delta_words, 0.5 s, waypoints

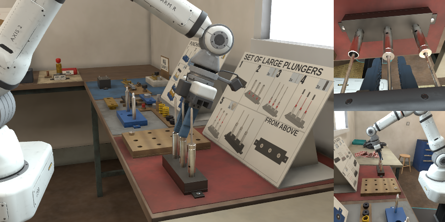R 31 273 842, -36 93 -11, 29 0 -96, 26. Camera 392, 0 26 97, 100 2 0

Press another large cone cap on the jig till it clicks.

R right 5 down 10 away 2
